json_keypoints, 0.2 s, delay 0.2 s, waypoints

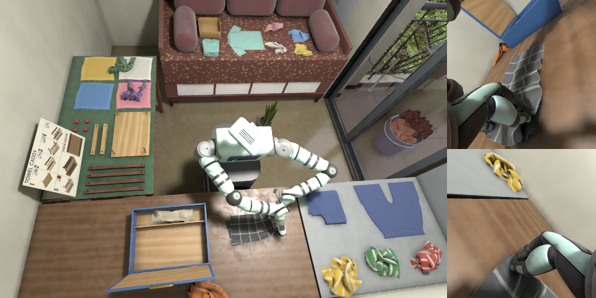R 536 212 19, 0 0 -100, 99 17 0, 0, tips 14 31 105, 18 38 104, 6 39 106. L 423 172 19, 0 -1 -100, -71 71 -1, 0, tips 12 -33 105, 20 -42 105, 4 -43 106. Base. Camera 720 -303 1580, -44 13 -89, 10 99 9
{"right": {"points": [536.1, 212.5, 139.0, 526.2, 210.3, 19.1, 545.9, 213.7, 19.0], "thumb": [14.4, 31.5, 105.2], "index": [18.4, 37.6, 103.9], "middle": [6.4, 39.4, 106.3]}, "left": {"points": [422.5, 172.9, 139.2, 416.0, 179.3, 19.1, 430.1, 165.1, 19.3], "thumb": [12.0, -32.8, 105.0], "index": [19.8, -41.6, 105.1], "middle": [4.1, -43.5, 105.8]}, "base": [0.0, 0.0, 0.000]}

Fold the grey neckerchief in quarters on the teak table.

{"right": {"points": [542.4, 190.9, 185.2, 532.6, 188.8, 65.2, 552.3, 192.3, 65.2], "thumb": [14.6, 49.6, 97.7], "index": [16.1, 28.0, 99.4], "middle": [4.0, 32.7, 102.7]}, "left": {"points": [424.1, 155.9, 185.9, 421.4, 163.2, 65.7, 434.4, 148.0, 66.2], "thumb": [14.9, -52.3, 97.4], "index": [17.0, -32.2, 101.0], "middle": [3.7, -38.0, 102.9]}, "base": [-0.1, 0.7, 0.000]}
